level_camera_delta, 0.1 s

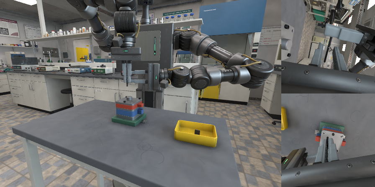R -53 73 559, 0 100 0, -100 0 2, 4. L -43 68 604, -100 0 1, 0 -100 0, 24. Camera 267, 0 23 97, 100 0 0

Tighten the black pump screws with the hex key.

R500500500500500500496 L500500500
